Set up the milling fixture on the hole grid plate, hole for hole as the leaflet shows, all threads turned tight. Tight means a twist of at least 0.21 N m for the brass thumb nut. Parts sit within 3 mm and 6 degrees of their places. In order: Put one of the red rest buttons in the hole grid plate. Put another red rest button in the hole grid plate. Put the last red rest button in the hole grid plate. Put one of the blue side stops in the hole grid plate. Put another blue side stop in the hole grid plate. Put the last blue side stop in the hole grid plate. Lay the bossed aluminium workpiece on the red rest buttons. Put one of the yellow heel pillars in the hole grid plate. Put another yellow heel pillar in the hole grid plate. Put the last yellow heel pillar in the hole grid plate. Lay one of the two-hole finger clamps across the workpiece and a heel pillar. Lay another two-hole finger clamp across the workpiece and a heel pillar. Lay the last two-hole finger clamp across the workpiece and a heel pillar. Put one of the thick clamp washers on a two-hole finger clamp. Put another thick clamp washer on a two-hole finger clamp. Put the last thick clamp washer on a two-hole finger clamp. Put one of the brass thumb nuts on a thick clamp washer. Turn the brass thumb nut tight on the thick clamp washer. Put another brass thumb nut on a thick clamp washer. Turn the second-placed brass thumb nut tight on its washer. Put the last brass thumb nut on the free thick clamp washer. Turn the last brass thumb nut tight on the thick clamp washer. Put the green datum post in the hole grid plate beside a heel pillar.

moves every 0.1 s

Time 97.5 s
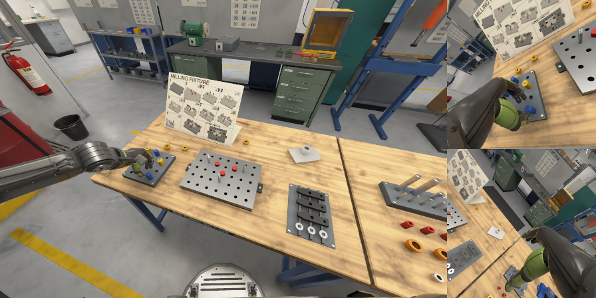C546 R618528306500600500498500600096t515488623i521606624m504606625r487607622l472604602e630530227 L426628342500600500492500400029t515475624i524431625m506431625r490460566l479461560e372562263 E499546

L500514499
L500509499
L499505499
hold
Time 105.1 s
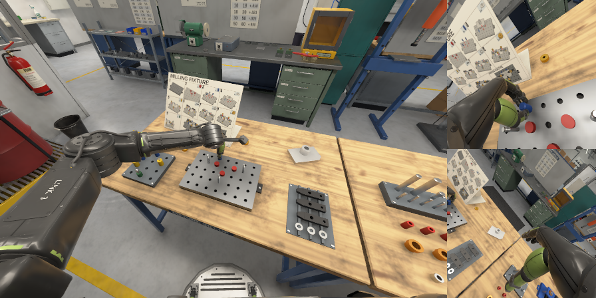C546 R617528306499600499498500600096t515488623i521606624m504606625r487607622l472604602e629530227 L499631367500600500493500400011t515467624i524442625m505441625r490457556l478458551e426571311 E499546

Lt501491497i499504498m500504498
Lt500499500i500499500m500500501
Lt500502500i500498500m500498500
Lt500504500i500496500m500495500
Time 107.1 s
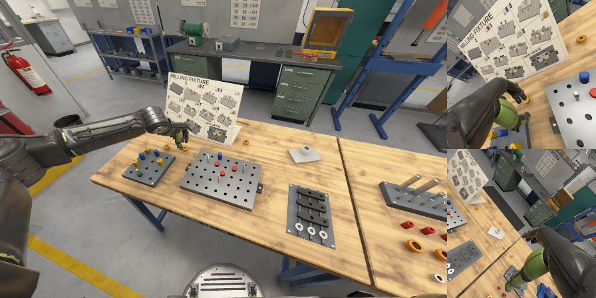C546 R617528305499600500498500600096t515488623i521606624m504606625r487607622l472604602e630530226 L456619371500600500487500401027t515474624i524432625m506432625r490460566l479461560e396563296 E499546

L444500504500502500500e475495478
L445501504
L448505503500501500500
L453508503500502500500
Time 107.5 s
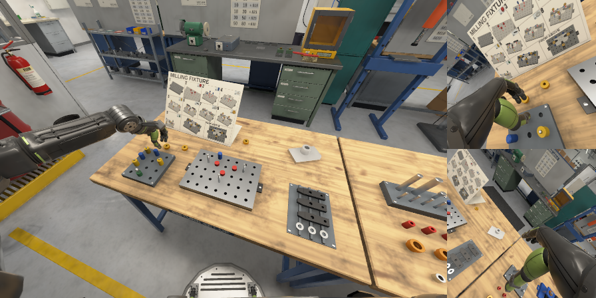C546 R618527305500600500498500600096t515488623i521606624m504606625r487607622l472604602e630529226 L433620373500600500484500401027t515474624i524432625m506432625r490460566l479461560e386561287 E499546

L463514502
L479518501
L492519500
L498518499
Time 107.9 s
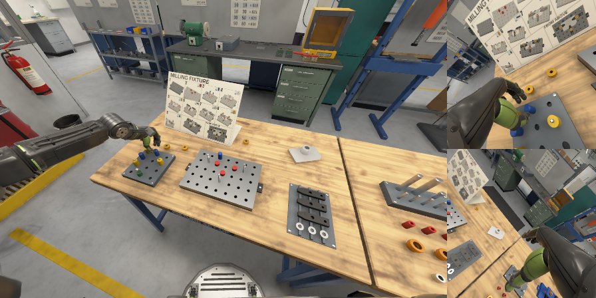C546 R618527306500600499498501600096t515488623i521606624m504606625r487607622l472604602e630529226 L425628374500600500484500401027t515474624i524432625m506432625r490460566l479461560e384564283 E499546

L500514499
L500509499
L499504499
hold
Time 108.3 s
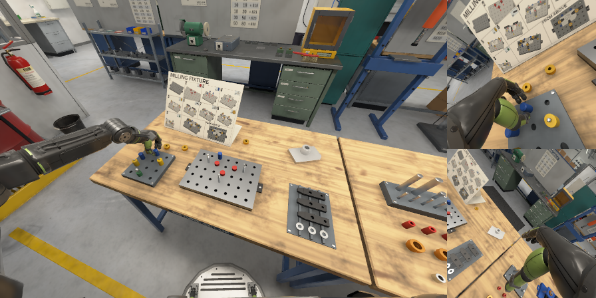C546 R618527305500600499498501600096t515488623i521606624m504606625r487607622l472604602e630529226 L424632374500600500484500401027t515474624i524432625m506432625r490460566l479461560e384566284 E499546

hold
hold
L500499499
hold
L501500499
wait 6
Lt500496501i499503501m500504501
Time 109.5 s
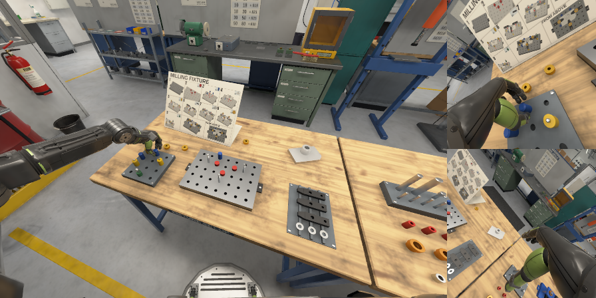C546 R618527306500600499498501600096t515488623i521606624m504606625r487607622l472604602e630529226 L425632374500600500484500401027t515474624i524432625m506432625r490460566l479461560e385566284 E499546

hold
Lt500496500i500504500m500504500
Lt500494500i500506500m500506500
Lt500494500i500506500m500506500
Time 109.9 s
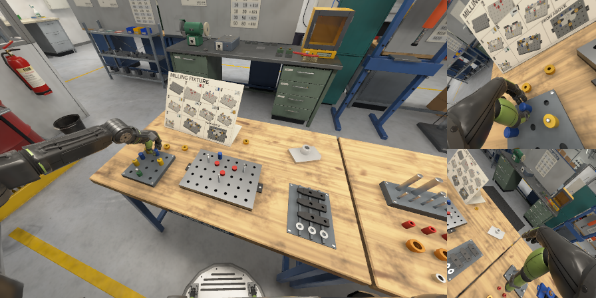C546 R618527306500600499498501600096t515488623i521606624m504606625r487607622l472604602e630529226 L425632374500600500484500401018t515470625i524437625m506437625r490460566l479461560e385566284 E499546

Li500505500m500505500
Lt500500499i500506499m500500499
Lt500493498i500503499m500503498
Lt501485495i499505498m500507497r500500498l500500498
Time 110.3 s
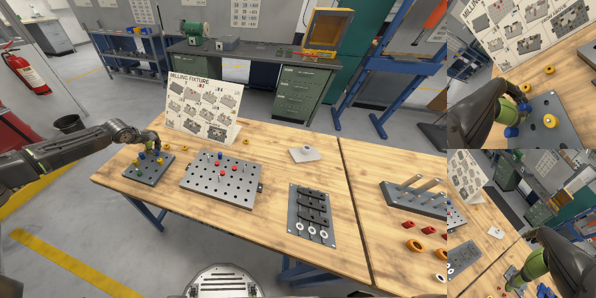C546 R618527306500600499498500600096t515488623i521606624m504606625r487607622l472604602e630529226 L425632374500600500484500401014t515469625i524442626m506439625r490460566l479461560e385566284 E499546

Lt502478493i498507497m500510496r500500497l501500497
L500496499t501482495i498506498m500508497e500495500
L500491499i499507498m499509497r500500497l501499497
L502483499r499500497
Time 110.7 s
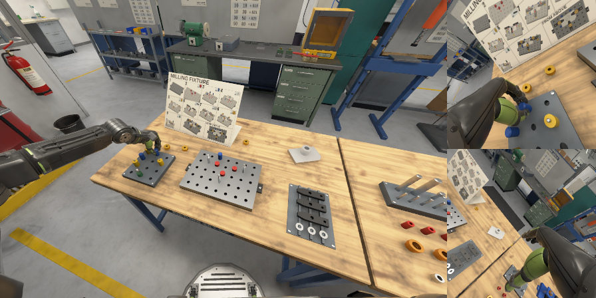C546 R618528306500600499498501600096t515488623i521606624m504606625r487607622l472604602e630530226 L425631374500600500484500401011t515466625i524441626m506439626r491460563l479461556e385566284 E499546

L505476498l500500498
L515472497t501482494i498508497m500511495r500500497l500500498
L528473495t502480493i498509497l500500498
L540478494t502479492i498510496m500512494r500499497l500499498
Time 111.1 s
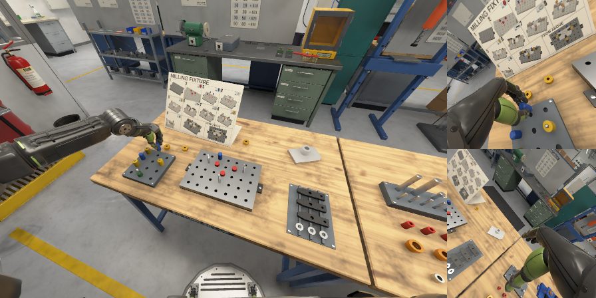C546 R618528305500600499498501600096t515488623i521606624m504606625r487607622l472604602e630530226 L432621373500600500484500401011t515466625i524441625m506439626r490460559l479460554e385562285 E499546

L547484493l500499498e515493518
L551489493e518493520
L552491492r500499498l500499499
L552493491
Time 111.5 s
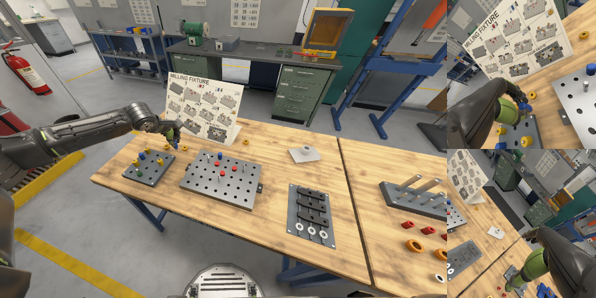C546 R617528306500600499498501600096t515488623i521606624m504606625r487607622l472604602e630529226 L454616369500600500484500401010t516466625i525442625m506439626r490459557l478459552e392560293 E499546

L553493492500501500500
L553494492r499498499l500499499
L553494492e533496522
L553493491e538496522
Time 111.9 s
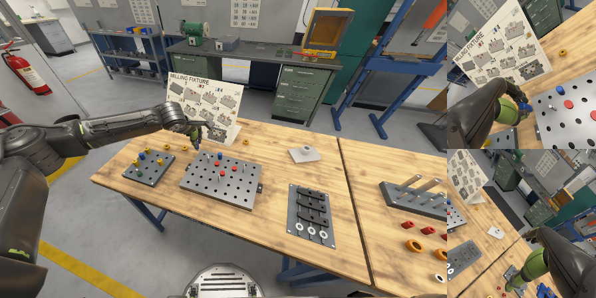C546 R617528305500600499498501600096t515488623i521606624m504606625r487607622l472604602e630530226 L478613366500600500483500401010t516466625i525442625m506439626r490457556l478458551e406560303 E499546

L552493492e539496520
L552495492
L551497491
L549501492
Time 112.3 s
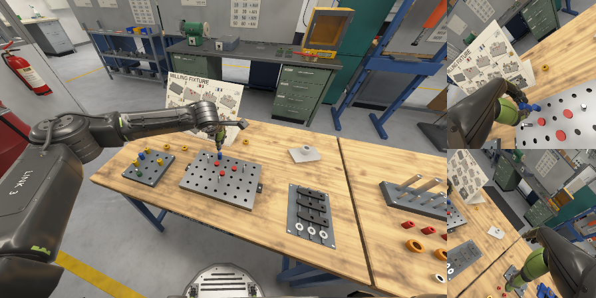C546 R617528305500600499498501600096t515488623i521606624m504606625r487607622l472604602e629529226 L501611362500600500483500401010t516466625i525442625m506439626r489457555l478458551e424559311 E499546

L545509493e542505509
L536516494e536507506
L523522496
L510524497
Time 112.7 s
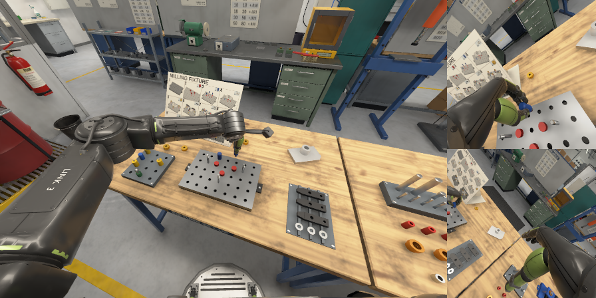C546 R617528305499600499498501600096t515488623i521606624m504606625r487607622l472604602e629529226 L517619360500600499483499401010t516466625i525442625m506439626r489457555l478458551e438562314 E499546

L502518498
L499513498
L498508499
L499504499
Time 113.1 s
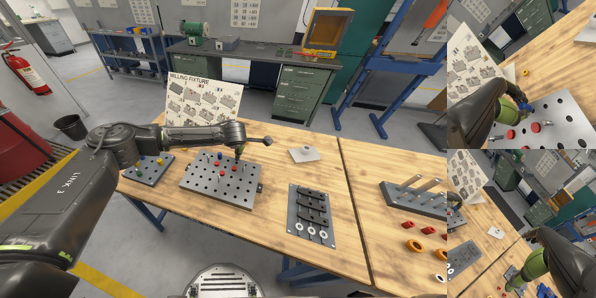C546 R617528305500600499498501600096t515488623i521606624m504606625r487607622l472604602e629529226 L518625360500600500483500401010t516466625i525442625m506439626r489457555l478458551e440567313 E499546

hold
hold
hold
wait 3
L498498499
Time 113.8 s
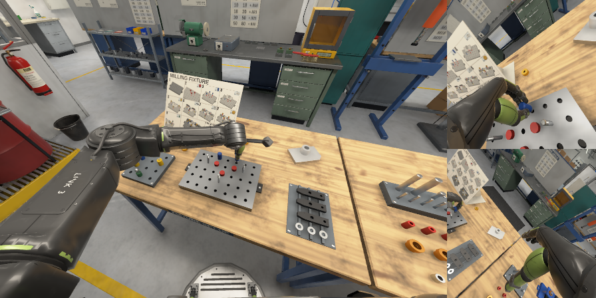C546 R617528305499600499498500600096t515488623i521606624m504606625r487607622l472604602e629529226 L518626360500600500483500401010t516466625i525442625m506439626r489457555l478458551e439567313 E499546

hold
hold
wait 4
L499500499
L499501498
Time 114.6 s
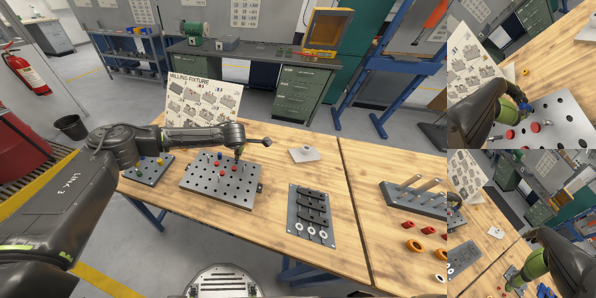C546 R617528305499600499498501600096t515488623i521606624m504606625r487607622l472604602e629529226 L518626360500600500483500401010t516466625i525442625m506439626r489457555l478458551e439567313 E499546

L499502498
L499502498
L499501499
L499501499
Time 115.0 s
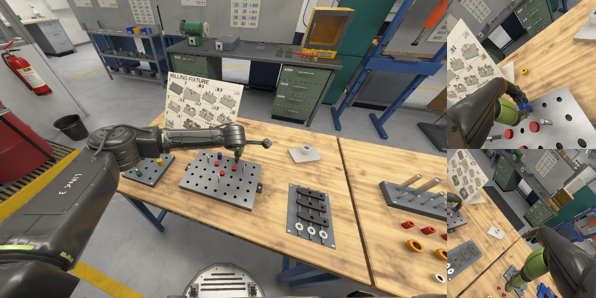C546 R617528305499600499498501600096t515488623i521606624m504606625r487607622l472604602e629529226 L518627360500600500483500401010t516466625i525442625m506439626r489457555l478458551e439568313 E499546

L499501499
L499501499
L499501499
L499501499
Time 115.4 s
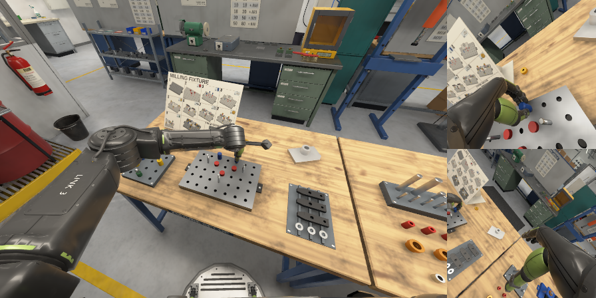C546 R617528305499600499498501600096t515488623i521606624m504606625r487607622l472604602e629529226 L518629360500600500483500401010t516466625i525442625m506439626r489457555l478458551e439568313 E499546

L499501499
L499503499
L499504499
L499505499
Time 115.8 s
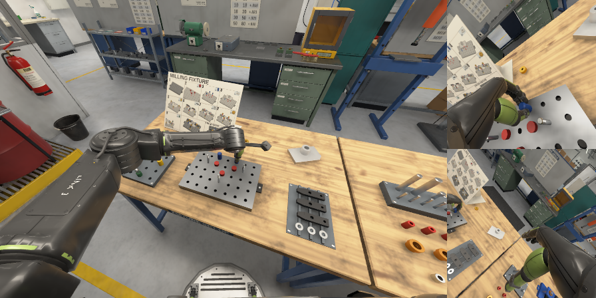C546 R617528305499600499498500600096t515488623i521606624m504606625r487607622l472604602e629529226 L518631360500600500483500401010t516466625i525442625m506439626r489457555l478458551e439570313 E499546

L499503499
hold
hold
L499500499t501484495i498507498m500509497
Lt500494498i499502499m500503499
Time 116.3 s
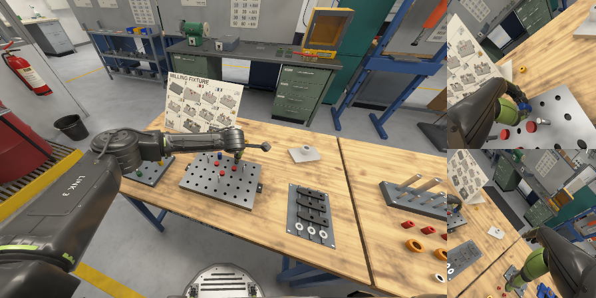C546 R617528305499600500498500600096t515488623i521606624m504606625r487607622l472604602e629529226 L518631360500600500483500401011t516467625i524442625m506439626r489457555l478458551e440570313 E499546

Lt500501500i500499500m500499500
Lt500503500i500497500m500497500
Lt500504500i500495500m500495500
Lt500507500i500491500m500491500r500502504l501502503
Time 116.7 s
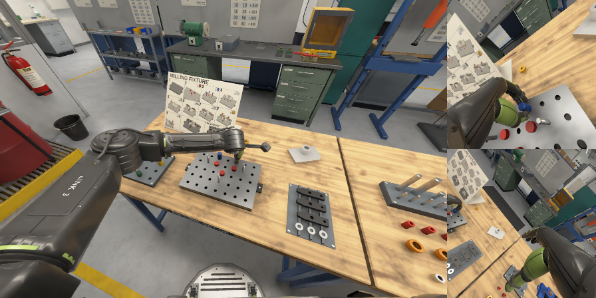C546 R617528305499600499498501600096t515488623i521606624m504606625r487607622l472604602e629529226 L518632360500600500483500401019t515471625i524438625m506436626r489457556l478458551e440570313 E499546

Lt500506499m500495499r500501504l501503505
Lt500503499i500496500r500502507l501502506
Li499499500m500501500r500501504
Lr500500503l500500504
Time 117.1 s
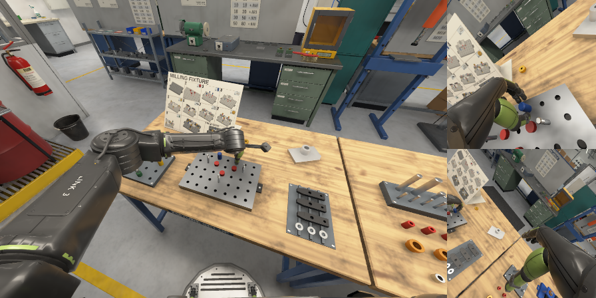C546 R617528305500600499498501600096t515488623i521606624m504606625r487607622l472604602e629529226 L518631360500600500483500401028t515475624i524432625m506432625r490459562l478460557e440570313 E499546

L499497499r500500502l501501502
L499489499r500500502l500500502
L498480499r500500502e500486502
L492478499501498500500r500500502l500500501
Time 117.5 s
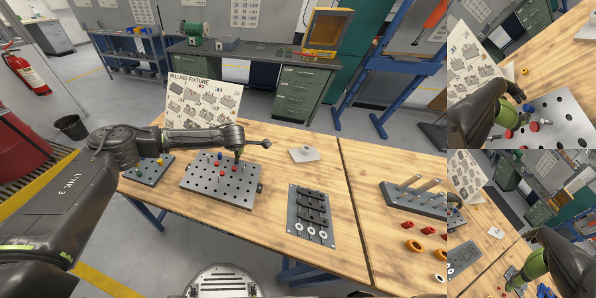C546 R617528305499600499498501600096t515488623i521606624m504606625r487607622l472604602e629529226 L517626360500600500483500401028t515475624i523432625m506432625r490459565l478461559e439568313 E499546

L484480500500495500500
L470485501500492500500r500501501
L457488503500491500500
L449493503500491500500
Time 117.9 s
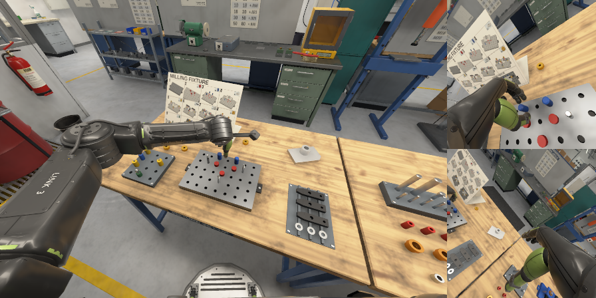C546 R617528305499600499498501600096t515488623i521606624m504606625r487607622l472604602e629529226 L503621361500600500495500400028t515475624i523432625m506432625r490460566l478461560e429564312 E499546

L446496502500491500500e462493490
L445498502500490500500
L445498503500488500500
L445499503499486500500
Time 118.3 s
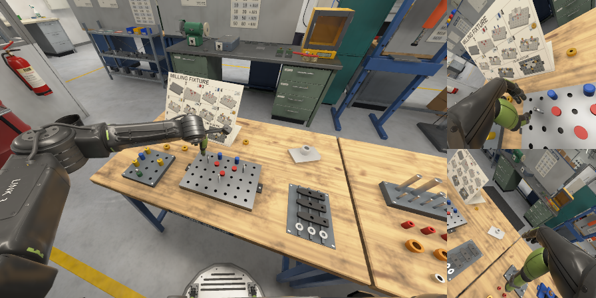C546 R617528305499600499498500600096t515488623i521606624m504606625r487607622l472604602e629529226 L479620363500600501512501401028t515475624i523432625m506432625r490460566l478461560e413563307 E499546

L445499503499485500500
L445499503500485500500e473497484
L445499503500485501500e475494484
L444498503500486501500
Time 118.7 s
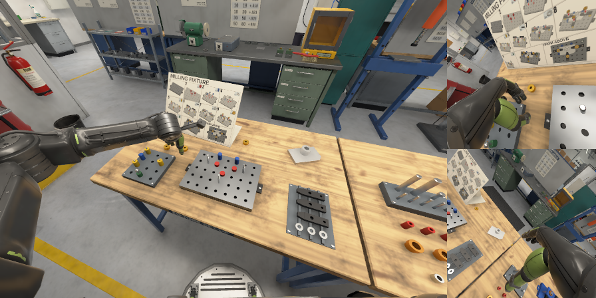C546 R617528305499600499498500600096t515488623i521606624m504606625r487607622l472604602e630530226 L455620365500600500535500406028t515475624i523432625m506432625r490460566l478461560e400562299 E499546

L444499503500486500500
L445499503500487500500
L445499503500488500500e481498482
L445500503500489500500e482497482
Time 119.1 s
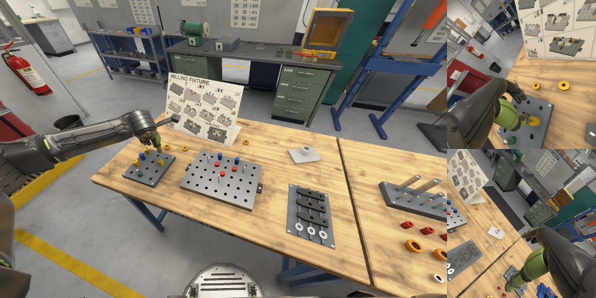C546 R618529305499600500498500600096t515488623i521606624m504606625r487607622l472604602e630530226 L430621367500600500552500415028t515475624i523432625m506432625r490460566l478461560e390562291 E499546

L447502503500491500500e484499483
L452507502500491500500e489501488
L459509502501491501500
L474514501501494501500
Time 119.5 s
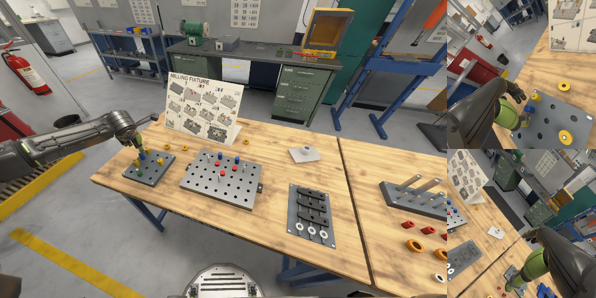C546 R618528306500600499498500600096t515488623i521606624m504606625r487607622l472604602e630529226 L411623369500600500563500422028t515475624i523432625m506432625r490460566l478461560e385562285 E499546

L487517500500496500500
L496517499
L499515499
L500511499
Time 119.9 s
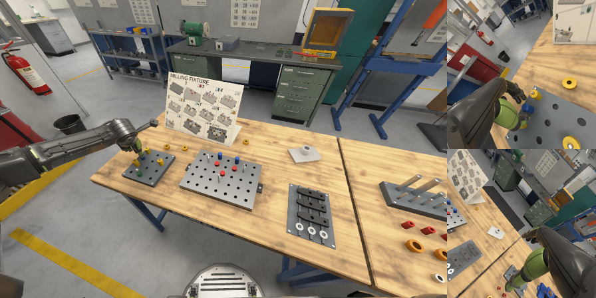C546 R618528306500600499498501600096t515488623i521606624m504606625r487607622l472604602e630529226 L409631369500600500565500424028t515475624i523432625m506432625r490460566l478461560e385565285 E499546

L500507499
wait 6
L500499499
hold
hold
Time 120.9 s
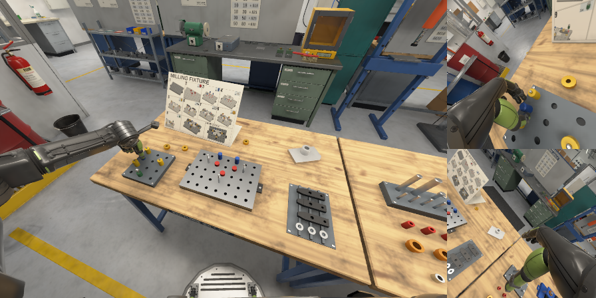C546 R618528306500600499498501600096t515488623i521606624m504606625r487607622l472604602e630529226 L409632369500600500565500424028t515475624i523432625m506432625r490460566l478461560e385566285 E499546

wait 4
Lt500496500i500504500m500505500
hold
Li500504500m500505500
Lt499497500i500504500m500505500
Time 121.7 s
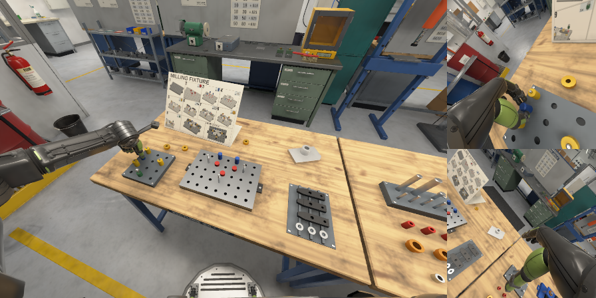C546 R618528306500600499498501600096t515488623i521606624m504606625r487607622l472604602e630529226 L409632369500600500565500424019t516471624i523436625m506437625r490460566l478461560e385566285 E499546

Lt499497500i500504500m500505500
Li500504500m500505500
Lt500502500i500504500m500501499
Li500505500m500500499
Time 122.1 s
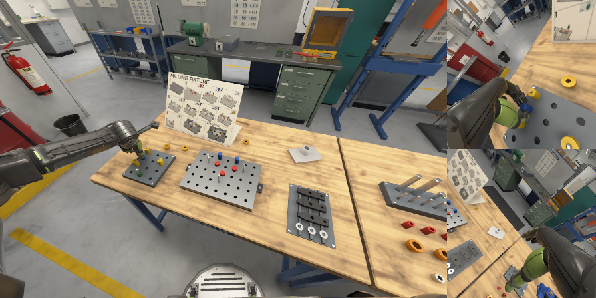C546 R618528306500600499498501600096t515488623i521606624m504606625r487607622l472604602e630529226 L409632369500600500565500424016t515471624i524441625m506440625r490460566l478461560e386566285 E499546

Lt500499500i500500499m500502499
Lt501491498i499503498m500505498r500500499l501500499
Lt501484496i499505498m500508497r500500497l501500497
Li499506498
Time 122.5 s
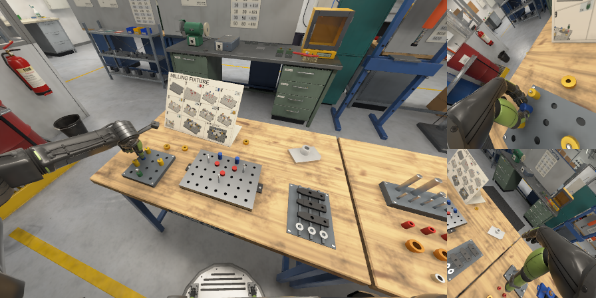C546 R618528305500600499498501600096t515488623i521606624m504606625r487607622l472604602e630529226 L409633369500600500565500424013t515469624i524441625m506442625r490460564l479461558e385566285 E499546

L500496499i499507498r500500497l501500497
L500492499m500508497r500500497l501499497
L501485499t501486496
L503477499r500500497l500500498
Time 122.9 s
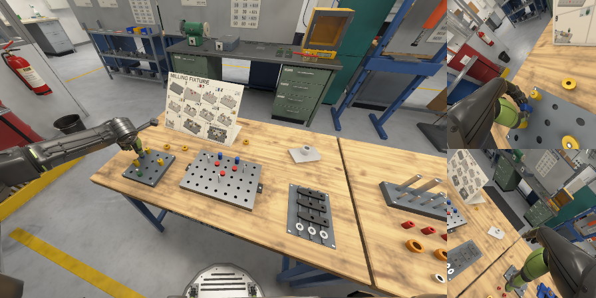C546 R618528305500600499498501600096t515488623i521606624m504606625r487607622l472604602e630529226 L410628369500600500565500424012t515469624i524442625m507442625r490460561l479460555e385565285 E499546

L511473497t501484495r500499497l500500498
L522473494t501482494i498508497m499509495l500500498e504489506
L534477492t502481494m499510495r500499497l500499498e508490510
L541483490r500499498e513494515
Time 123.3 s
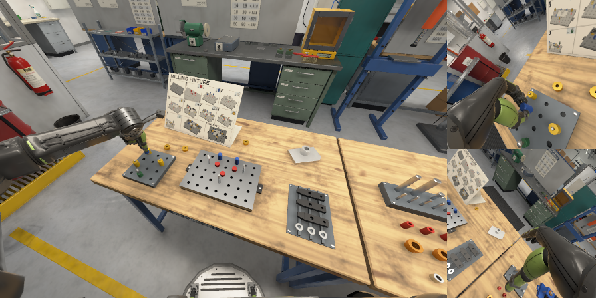C546 R618529305500600500498500600096t515488623i521606624m504606625r487607622l472604602e630530227 L421619366500600500565500424012t515469624i523442625m507442625r490459558l479460552e387562287 E499546

L546489489l500499499e516495518
L548492489
L549493488r500499499l500499499
L549494488500500500500
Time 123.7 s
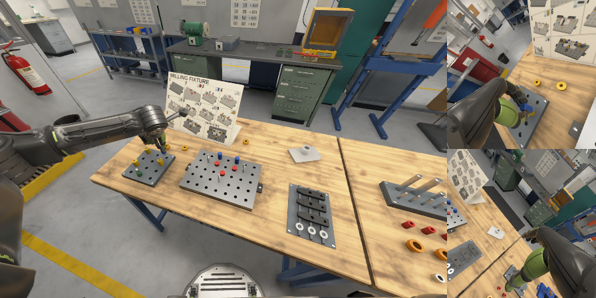C546 R618528305500600499498501600096t515488623i521606624m504606625r487607622l472604602e630529226 L443614361500600500565500424012t515469624i523442625m507442625r490458557l478459551e395559295 E499546

L549496488
L549496488e532498522
L549497488
L548498489500500500500
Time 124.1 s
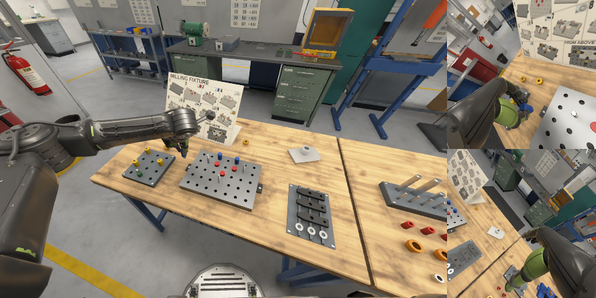C546 R617528305499600499498501600096t515488623i521606624m504606625r487607622l472604602e630530226 L465614356500600500565500424012t515469624i523442625m507442625r490458556l478458551e408560305 E499546

L545503489
L541507489
L532513491
L519518495e519510505
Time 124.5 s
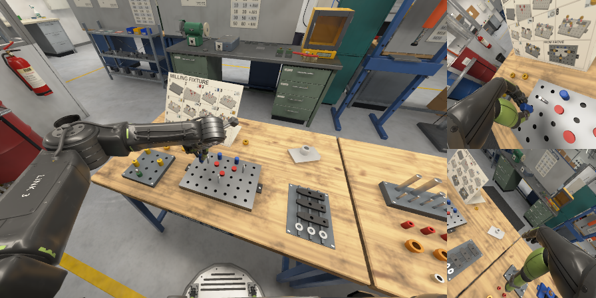C546 R617528305499600499498501600096t515488623i521606624m504606625r487607622l472604602e629530226 L481619352500600500565500424012t515469624i523442625m507442625r490458556l478458551e422564310 E499546

L509519497e510508502
L502516498e506506501
L499512498
L499508499
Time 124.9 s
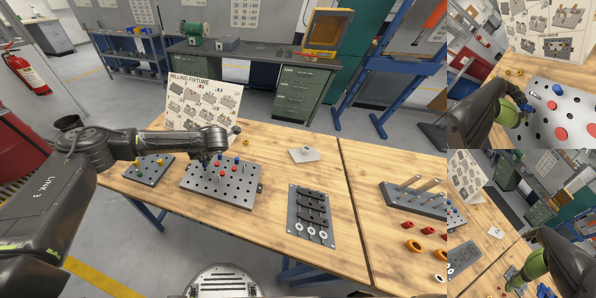C546 R617528305500600499498501600096t515488623i521606624m504606625r487607622l472604602e629529226 L483626351500600500565500424012t515469624i523442625m507442625r490458556l478458551e425567311 E499546

L499504499
hold
hold
Lt500481494i499507498r499499499
hold
